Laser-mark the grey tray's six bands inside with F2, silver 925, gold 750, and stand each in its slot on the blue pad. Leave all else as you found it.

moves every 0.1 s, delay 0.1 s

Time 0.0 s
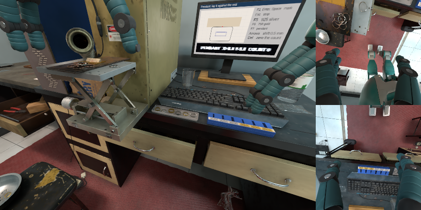C531 R560526292500600499402500521126t500425646i512574647m488574647e623472253 L475501295500600501598500479126t500575645i512426647m488426647e402456304 E512530

hold
B495499500
B482498500
B466497500
B456496500
B457495500
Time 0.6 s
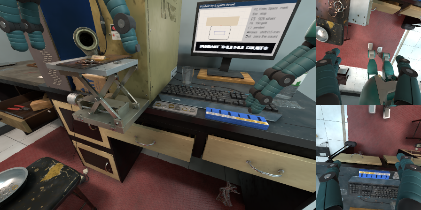C530 R559524287500600499402500520126t500425646i512574647m488574647e623470250 L475499289500600500598500480126t500575645i512426647m488426647e401454298 E512530

B467496500
B483498500
hold
hold
hold
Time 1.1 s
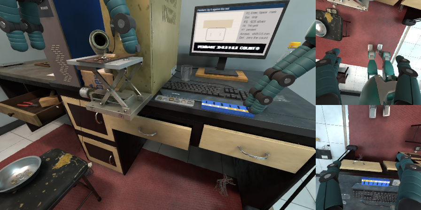C530 R558524293500600500402500520126t500425646i512574647m488574647e622471254 L473500296501600501598500480126t500575645i512426647m488426647e400454303 E512530

hold
hold
hold
hold
R500498500 L500498500
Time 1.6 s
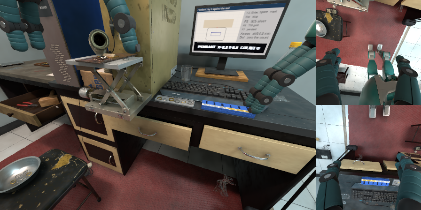C530 R558524293500600500402500520126t500425646i512574647m488574647e622470254 L473499295500600501598500480126t500575645i512426647m488426647e400454303 E512530

R500489500501500500500e498498497 L500490499501500500500e502502499
R500479501502500500500e496492493 L500480500502500500500e503500496
R500475501e494485491 L500476500e502493491
R500482499e492487490 L500482499500500500500e501492489
R501492499499500500500e493495492 L500491500499500500500e501498490
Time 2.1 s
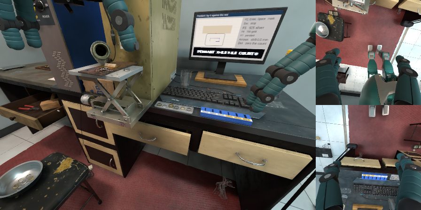C530 R559523292500600502402500520126t500425646i512574647m488574647e621475251 L474499294501600502598500480126t500575645i512426647m488426647e402461300 E512530

R500503499498500500500e495505496 L500501501498500500500e502506496
Re497508500 L500505501e502508501
hold
hold
R500499500
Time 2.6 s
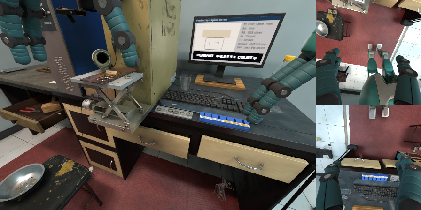C530 R557527289500600499402500520126t500425646i512574647m488574647e618479246 L473502291501600500598499481126t500575645i512426647m488426647e401466295 E512530

hold
L501500500499500500500
L502502498498500500500
L503505496497500499500
L505507493495500497500
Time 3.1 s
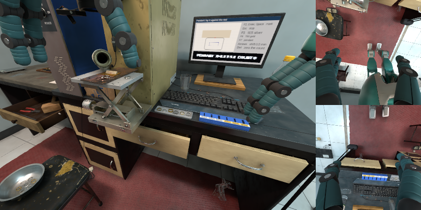C530 R557527289500600500402500520126t500425646i512574647m488574647e618479246 L474502291501600499598499481126t500575645i512426647m488426647e401466295 E512530

L507509491492499496500
L508511489490499495500e500518498
L510513487489498494500e499523497
L511514484487498493500e499524496
L513515482485497492500e498526495
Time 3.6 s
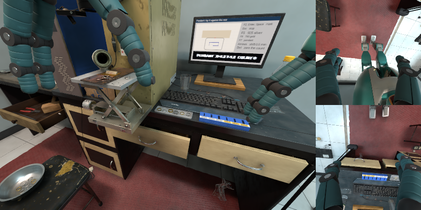C530 R557527289500600500402500520126t500425646i512574647m488574647e618479246 L478509284510598481598486484126t500575645i512426647m488426647e401474294 E512530

L515514481483496491500e498529493
L515513480482495490500e497531490
L516512479480494490500e497533487
L517510479479492489500e497536484
L518508480478491488500e496537481
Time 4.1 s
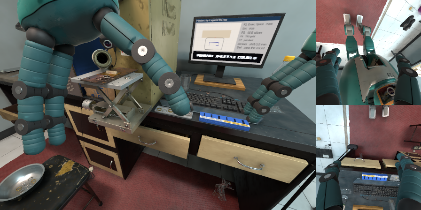C530 R557526289500600500402500520126t500425646i512574647m488574647e618479246 L487516273530582451594466501126t500575645i512426647m488426647e400490289 E512530

L518507482476490488500e495539477
L518504485476488488500e495538473
L517503488475486488500e494538468
L516502492474484488500e493538464
L514502498473482488500e493537460
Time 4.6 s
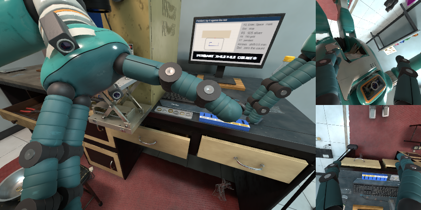C530 R557527289500600500402500520126t500425646i512574647m488574647e618479246 L498518264559544432580455541126t500575645i512426647m488426647e398511276 E512530

L511504503472480489500e493535456
L508505509472479490500e494531452
L504509513472477490500e495529448
L499513517473476491500e496524445
L493519520472475493500e497520443
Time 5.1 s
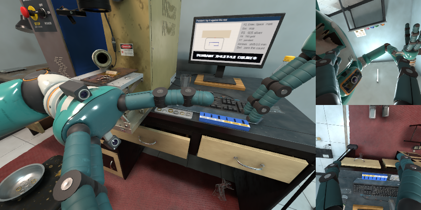C530 R557527289500600500402500520126t500425646i512574647m488574647e618479246 L503520269588496452546477586126t500575645i512426647m488426647e395529251 E512530

L487524523472474495500e498515442
L481531522472474496500
L476536520472474497500
L470543517472473498500
L464547512473473499500
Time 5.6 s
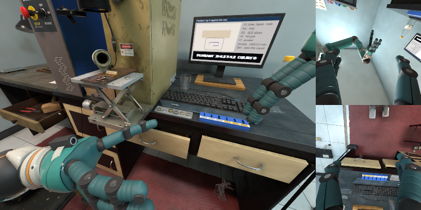C530 R557527289500600500402500520126t500425646i512574647m488574647e618479246 L494534281597477502503521598126t500575645i512426647m488426647e394537219 E512530

L459550506474474501500
L455554499474474502500
L453555491475475502500
L452553484477476503500
L451551478478477504500
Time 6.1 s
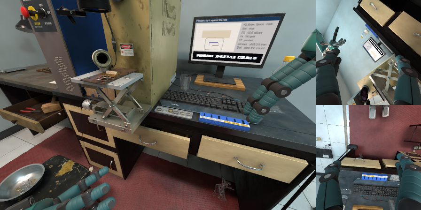C530 R557527289500600500402500520126t500425646i512574647m488574647e618479246 L468566283579496561456566561126t500575645i512426647m488426647e397533188 E512530

L451548472478479504500
L453544467480481504500e505479465
L455540463481482505500
L458535461482483505500
L462529462485484504500
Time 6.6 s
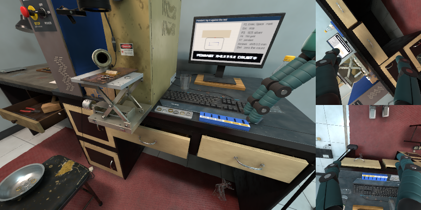C530 R557527289500600500402500520126t500425646i512574647m488574647e618479247 L443589267553527580437576516126t500575645i512426647m488426647e401522167 E512530

L466524462486486504500
L471520464487488504500
L475516469490490503500
L480512474492492502500
L485509479493494502500
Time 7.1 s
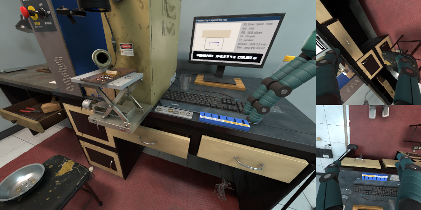C530 R557526289500600500402500520126t500425646i512574647m488574647e618479247 L424603246529552581433571479126t500575645i512426647m488426647e407513155 E512530

L489506485495496502500
L494503492498498501500
hold
L500500499
hold
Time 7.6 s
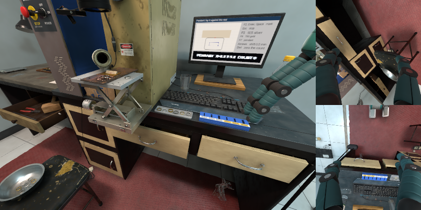C530 R557526289500600500402500520126t500425646i512574647m488574647e618479247 L419605240524557579432568471126t500575645i512426647m488426647e408510152 E512530

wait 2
B502498507
B505494518
B509490531
B512486542
B515483553
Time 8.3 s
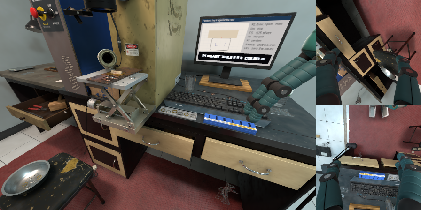C530 R559527290500600500402500518126t500425646i512574647m488574647e620480248 L421606238522557579433568470126t500575645i512426647m488426647e412511150 E512530

B517480562
B519479567
B521478572
B521477575
B521477574
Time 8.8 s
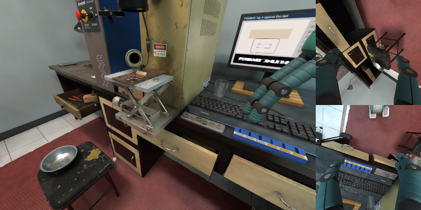C530 R556528294500600500401500516126t500425646i512574647m488574647e618480253 L420607239521557580434568469126t500575645i512426647m488426647e412512151 E512530

B521477572
B519479566
B517481561
B514484552
B511487542
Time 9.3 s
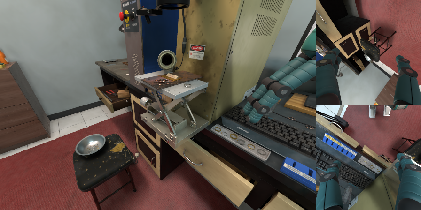C530 R556531289500600500402500518126t500425646i512574647m488574647e617483248 L419610237522557579433568470126t500575645i512426647m488426647e410514149 E512530

B508491530
B505494518
hold
hold
hold
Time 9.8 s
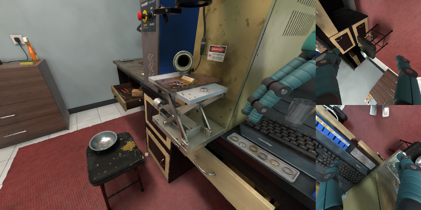C530 R562526289500600500402500520126t500425646i512574647m488574647e622478247 L424605240524557579432568471126t500575645i512426647m488426647e413510152 E512530

hold
hold
hold
E489496
E463486
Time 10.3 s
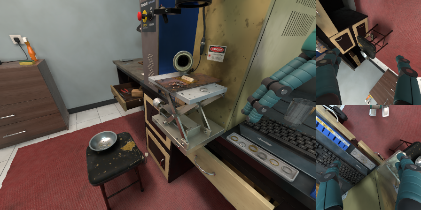C530 R562526289500600500402500520126t500425646i512574647m488574647e622478247 L424605240524557579433568471126t500575645i512426647m488426647e413510152 E512530

E430473
E399462
E379455
E375453
E387457
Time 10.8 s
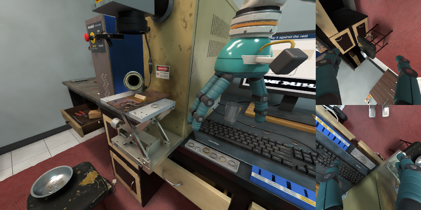C523 R540533307500600500401500489126t500425646i512574647m488574647e611485284 L424612217498557582445568452126t500575645i512426647m488426647e440516130 E490522

E413467
E448480
hold
hold
hold
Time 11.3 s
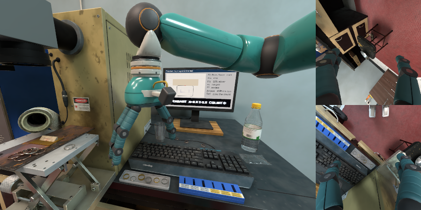C513 R492533308500600500418500442126t500425646i512574647m488574647e565486323 L434612174459557571475568431126t500575645i512426647m488426647e490517106 E464512

hold
hold
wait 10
R498505498502494499500t500505500i500495500m500495500
R495510495504488497500t500512500i500488500m500488500
R494513493505485496500i500489500m500489500
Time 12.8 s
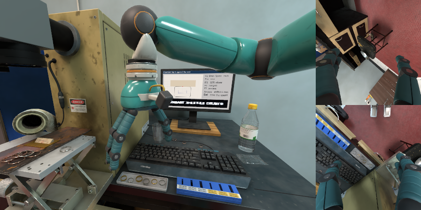C512 R491535308501600501422501438126t500426646i512572647m488572647e562486324 L435613173458557571476568431126t500575645i512426647m488426647e492517105 E464512

R494515493505484496500t500510499i500490499m500490499
R494516493506483496500t500507500i500490500m500490500
R494515493506483497500t500506500i500489500m500489500
R494515494506483497500t500506500i500488500m500488500
R495515496506483496500t500506500i500489499m500489499
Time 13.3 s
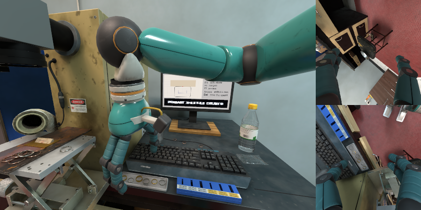C512 R487543304506599514447515416093t500442646i512553647m488553647e554489324 L435613173458557571476568431126t500575645i512426647m488426647e492517105 E464512

R497514498505483496500t500507500i500489494m500489494
R498514500505483497500t500508499i500488488m500488488
R499514501505482497500t500509498i500487485m500487485
R500514502504482497500t500509495i500489489m500489489
R500513503504483497500t500509492i500490495m500490495
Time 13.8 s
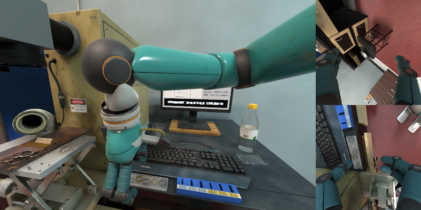C512 R486551304506597526479526406061t500454644i512532634m488532634e549492323 L435613173458557571476568431126t500575645i512426647m488426647e492517105 E464512

R501513505504483497500t500510488i500490499m500490499
R502512506503482497500t500511489i500489500m500489500
R502512507503482497500t500509492i500495500m500495500
R501510508502482497500t500507497i500495500m500495500
R501509508501482496500t500506499
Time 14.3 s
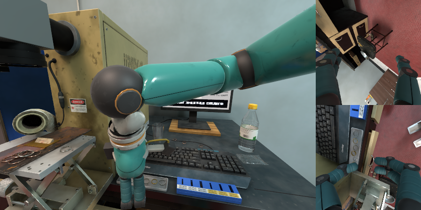C512 R486558307502595532510532406034t500469631i512520631m488520631e550492323 L435613173458557571476568431126t500575645i512426647m488426647e492517105 E464512

R501507509500482496500t500506500
R500506509499483496500t500508500
R500505509499483495500
R499504509498482495500t500505500
R499503509497482495500t500501499i500498499m500498499
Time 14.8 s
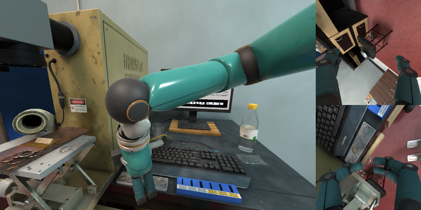C512 R486562312498595532547529416021t500480630i512517631m488517631e553489324 L435613173458557571476568431126t500575645i512426647m488426647e492517105 E464512

R499503510497483495500t500502500i500500499m500500499
R498502510497483495500t500501500
R498501510496483495500i500501500m500501500
R498500510496483494500
R498500510496483494500
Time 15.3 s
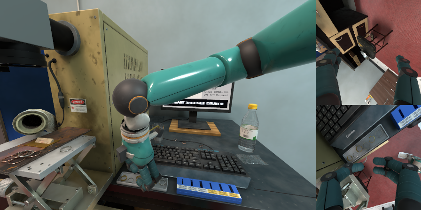C512 R485563317499597524574517435019t500481630i512517630m488517630e555485324 L435613173458557571476568431126t500575645i512426647m488426647e492517105 E464512

R498500510496483494500
R498500510496483494500
R497500509496483495500
R497499509496483495500
R497497508496484495500
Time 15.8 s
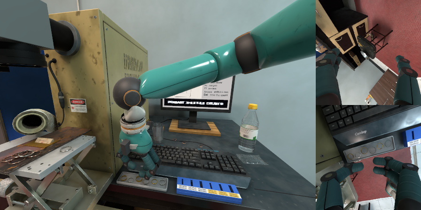C512 R484563323502599517592504462019t500481630i512517630m488517630e553482325 L435613173458557571476568431126t500575645i512426647m488426647e492517105 E464512

R497496507497487496500
R498497504499493498500
R499499501500498499500
hold
hold
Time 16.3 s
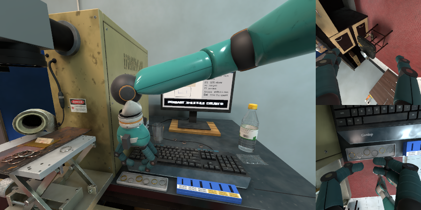C512 R483562325505599514597498477019t500481630i512517630m488517630e551481325 L435613173458557571476568431126t500575645i512426647m488426647e492517105 E464512

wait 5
R500501501500505500500t500499500
R499503502500511500500
R498504503500514500500
R498504503500515500500
R498504503500516500500
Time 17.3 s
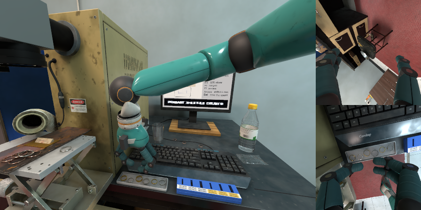C512 R483563326507599513593498464020t500481630i512517630m488517630e549482325 L435613173458557571476568431126t500575645i512426647m488426647e492517105 E464512

R498504503500517501500
R498504503500516501500
R499504503500516500500
R499503502500515500500
R499503502500512500500e496500500
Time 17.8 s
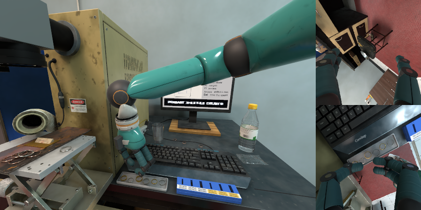C512 R482565327510599511579499439020t500481630i512517630m488517630e547485324 L435613173458557571476568431126t500575645i512426647m488426647e492517105 E464512

R499502501500507500500
hold
hold
hold
hold
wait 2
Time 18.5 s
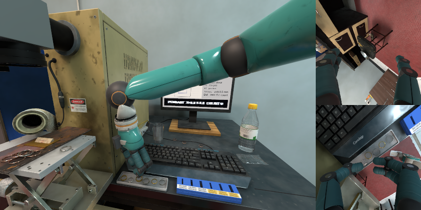C512 R481566328511599509569499428020t500481630i512517630m488517630e546485324 L435612173458557571476568431126t500575645i512426647m488426647e492517105 E464512

R503506502
R505512505
R507517506
R506517506
R505514504
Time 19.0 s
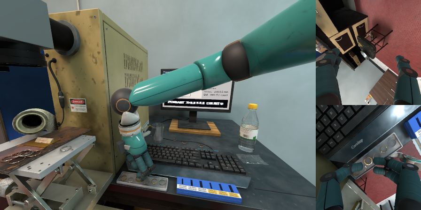C512 R483570329512599509569499428020t500481630i512517630m488517630e547487324 L435612173458557571476568431126t500575645i512426647m488426647e492517105 E464512

R502510502
R500507501
R500506500
R500504500
hold
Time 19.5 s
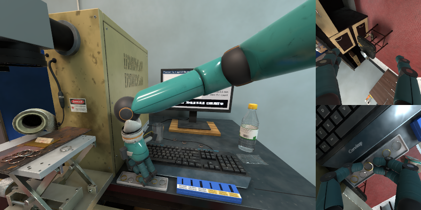C512 R484576330512599509569499428020t500481630i512517630m488517630e547490323 L435612173458557571476568431126t500575645i512426647m488426647e492517105 E464512

Rm500501501
hold
Rt500505500i500496501m500497501
Rm500496501
Rt500501500i500500501m500500501
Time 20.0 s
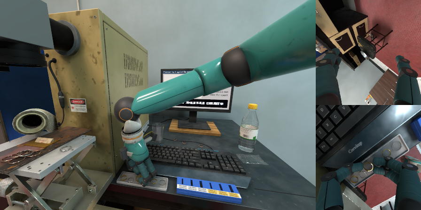C512 R484576330511599509569499428016t500483630i512516631m488516630e547490323 L435612173458557571476568431126t500575645i512426647m488426647e492517105 E464512

Rt500502498i500499499m500499499
Rt500503497i500498498m500497498
Ri500498498
Ri500498499
R500499500t500503499m500496499
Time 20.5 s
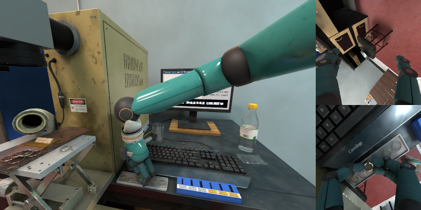C512 R484576330511599509569499428014t500484629i512513629m488516630e547490323 L435612173458557571476568431126t500575645i512426647m488426647e492517105 E464512

R500497500
R500495500
R500494500
R500493500
R500491500
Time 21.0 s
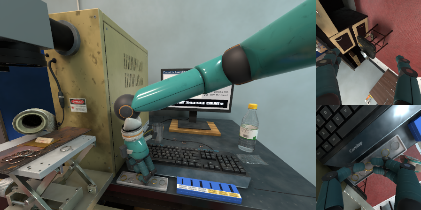C512 R484574330511599509569499428014t500484629i512513629m488517631e548489323 L435612173458557571476568431126t500575645i512426647m488426647e492517105 E464512

R500491500
R500492500
R500495500
hold
hold
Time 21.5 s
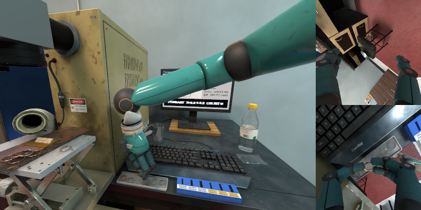C512 R485570330511599509569499428014t500484629i512513629m488517631e548487324 L435612173458557571476568431126t500575645i512426647m488426647e492517105 E464512

R500492496501497500500
R500482491502494499500
R500471485503491499500
R501462479504488499500
R501457476504486498500t500503499i500499500m500495498
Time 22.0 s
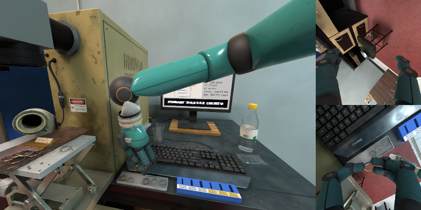C512 R485560325511598514577501436014t500484629i512512629m488517631e549483325 L435612173458557571476568431126t500575645i512426647m488426647e492517105 E464512

R500456476504485498500e498472501
R497455475505484498500
R493458473506485497500
R486464471507485497500
R478467472509485497500
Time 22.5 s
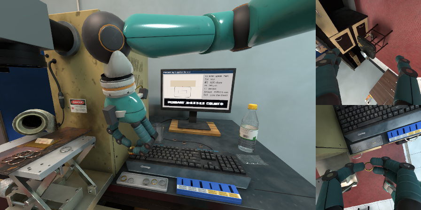C512 R483539313509596526591503458013t500484630i512512629m488516631e547469325 L435613173458557571476568431126t500575645i512426647m488426647e492517105 E464512

R471474473510486497500
R465480472511487497500e448485484
R460487473512488497500e443478476
R457491474512489497500e443478470
R454494475512489497500e444478463
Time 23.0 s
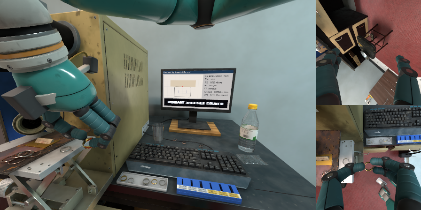C512 R464525297504587549599503487013t500484630i512512629m488516631e522459317 L435613173458557571476568431126t500575645i512426647m488426647e492517105 E464512

R454498478513490497500e449485460
R453497481514490497500
R455498486514490496500
R461498498513492495500
R469498511513494494500m500494497
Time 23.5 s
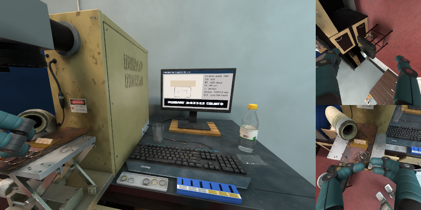C512 R441523288499574568600497504013t500484630i512512629m488516631e494453295 L435613173458557570476568431126t500575645i512426647m488426647e492517105 E464512

R480499518511496494500
R490500518507498495500
R496500512
R499500504501500499500
hold
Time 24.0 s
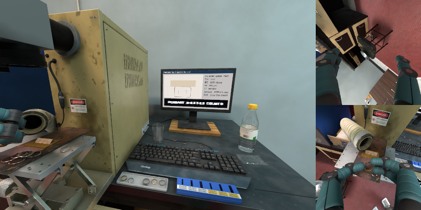C512 R431522295501562579599486509013t500484630i512512629m488516631e488455287 L435613173458557571476568431126t500575645i512426647m488426647e492517105 E464512

hold
R500500500500500501500
hold
hold
R501506509501503497500e497499495
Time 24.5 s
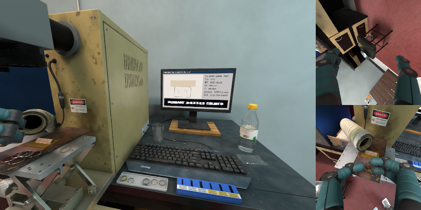C512 R431522295501561579599487509013t500484630i512512629m488516631e488456287 L435613173458557571476568431126t500575645i512426647m488426647e492517105 E464512

R502511517502505494500e494501491
R502511521502503493500e496505495
R502509522502500491500
R503507521501496491500
R503505517500493492500
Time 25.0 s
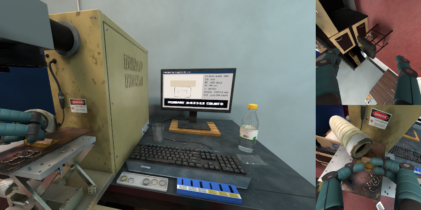C512 R432527304511558580597475504013t500484630i512512629m488516631e486457285 L435613173458557571476568431126t500575645i512426647m488426647e492517105 E464512

R502502510500495495500
hold
hold
hold
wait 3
R499500504
